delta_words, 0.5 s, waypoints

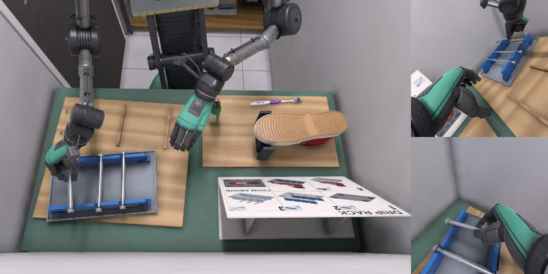R -366 800 181, 6 88 -47, -99 1 -11, 0, tips 15 39 125, 16 60 125, 7 45 63, -10 43 56, -22 42 51. L -48 766 309, -20 97 -16, 43 24 87, 75, tips 15 -2 125, 21 -92 126, 4 -92 126, -12 -92 122, -27 -90 109. Base. Camera 911, 2 93 36, 100 -3 0

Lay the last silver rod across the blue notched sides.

R down 8 away 2 tipnear 2 cw 2t502511496i502488496m500500501r500500500l500500500 L right 0 open 1t500500500i500500500r500500500l499497499 B500500500
